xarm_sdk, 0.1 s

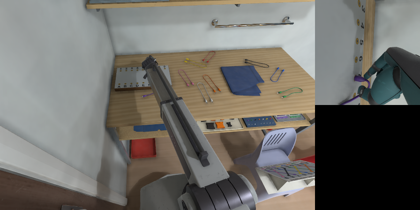R 919 119 890, 41 -56 -72, 81 59 1, 3, tips 15 32 122, 16 64 123, 6 36 85, -8 30 73, -19 31 68. Base. Head -5 53. Camera 28 166 1606, 60 -5 -80, -8 -100 0
arm.set_servo_cartesian([918.7, 119.2, 889.5, 179.4, 43.8, 125.4])
arm.set_gripper_position(30)
arm.move_thumb(14.9, 31.9, 121.5)
arm.move_index(15.7, 64.3, 122.5)
arm.move_middle(6.2, 36.1, 85.4)
arm.move_ring(-8.1, 29.6, 73.0)
arm.move_little(-18.7, 31.2, 67.7)
base.move(0.0, 0.0, 0.0)
head.move(-4.6, 53.2)

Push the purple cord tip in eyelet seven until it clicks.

arm.set_servo_cartesian([908.6, 126.1, 907.7, 179.5, 41.5, 125.0])
arm.set_gripper_position(53)
arm.move_thumb(14.9, 29.6, 121.6)
arm.move_index(15.7, 64.4, 122.2)
arm.move_middle(6.2, 36.2, 86.2)
arm.move_ring(-8.6, 30.6, 76.0)
arm.move_little(-18.2, 31.9, 69.5)
base.move(-0.1, 0.1, 0.0)
